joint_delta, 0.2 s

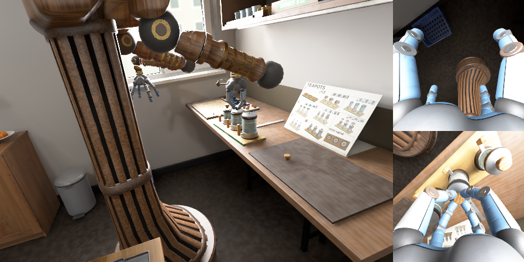R joints 18 63 -83 94 64 -97 77, 642 54 168, 0 0 -100, 100 -8 0, 20, tips 0 -20 177, 21 -2 177, 2 19 177, -18 1 177. L joints 8 68 92 122 -69 -100 56, 267 688 209, 0 0 -100, 100 7 0, 195, tips 0 110 179, 110 0 179, 0 -110 179, -110 0 179. Torso joints 392. Base. Camera -200 -908 570, 45 80 -39, 84 -52 -12

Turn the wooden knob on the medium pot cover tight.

R500500500502499499502487t500502499i496500498m500497498r503500498 B500500500
